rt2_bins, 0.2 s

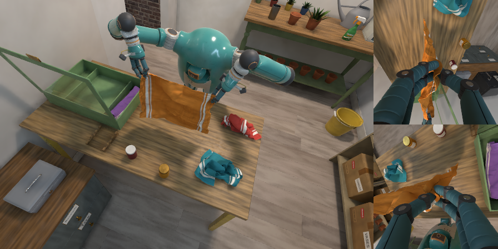R 507 -185 381, 17 32 -93, -25 -90 -35, 0, tips 0 -7 146, 12 4 147, -12 2 146. L 507 175 384, 17 -34 -92, 98 5 16, 0, tips 0 6 145, 12 -3 147, -12 -5 147. Base. Camera 1133 219 1021, -57 -14 -81, -36 93 9

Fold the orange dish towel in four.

0 140 126 111 123 126 133 254 128 128 128 128 128 128 128 128 128 139 129 112 130 128 128 255 128 128 128 128 128 128 128 128 128 128 128 128
